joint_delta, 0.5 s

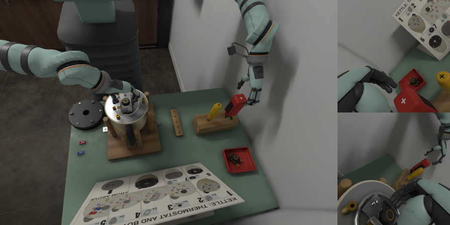R joints 67 25 -74 87 100 -58 -7, 403 80 212, -1 -1 -100, -3 100 -1, 44, tips 13 11 105, 18 67 105, 4 67 105. L joints 12 76 -15 93 83 -58 31, 461 501 242, -1 1 -100, -100 -3 1, 58, tips 13 -4 105, 18 -74 106, 4 -74 106. Torso joints 381. Base. Camera 740 130 693, -47 17 -87, 19 98 8

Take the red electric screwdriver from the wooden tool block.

R501556546567535508494488t500506500i500494500m500494500 L498435482462432527473501t500500500i500500500m500500500 B500500500
